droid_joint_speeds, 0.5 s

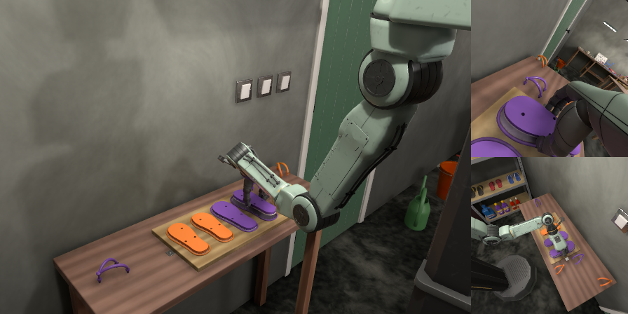R joints 18 16 82 -37 -88 79, 557 -285 856, 5 -3 -100, -15 -99 3, 57, tips 20 18 148, 30 96 150, 8 93 149, -13 51 68. Torso joints 739. Camera -122 769 1616, 54 -73 -43, -79 -62 5

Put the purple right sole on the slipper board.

[0.01, -0.01, -0.05, 0.03, 0.07, 0.05, 0.64, 0.000, 0.000, 0.000, 0.000, 0.000, 0.000, 0.000, 0.000, 0.000, 0.000, 0.000, 0.000, 0.000]
